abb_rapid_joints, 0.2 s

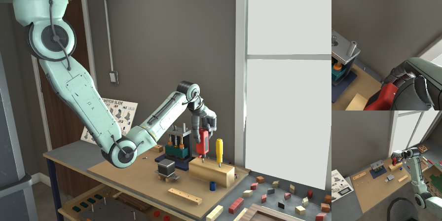R joints 9 19 105 10 -88 -13, 666 -37 203, 0 0 -100, 99 13 0, 42, tips 20 24 149, 31 86 150, 8 85 150, -13 48 80. Torso joints 734. Base. Camera -233 -786 641, 66 71 -26, 72 -69 -6
MoveAbsJ [8.8,18.7,104.8,9.6,-87.6,-13.3], vmax, fine, tool0;
g_MoveTo 42.4;
Set_thumb [19.9,24.0,148.6];
Set_index [30.8,85.5,150.0];
Set_middle [7.8,85.5,149.9];
Set_ring [-13.2,48.4,80.0];
Set_torso [734.1];
Set_base [0.0,0.0,0.0];

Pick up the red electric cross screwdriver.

g_MoveTo 23.9;
Set_thumb [19.9,30.1,148.1];
Set_index [30.3,80.3,149.6];
Set_middle [7.8,80.3,149.6];
Set_ring [-13.2,48.4,80.3];
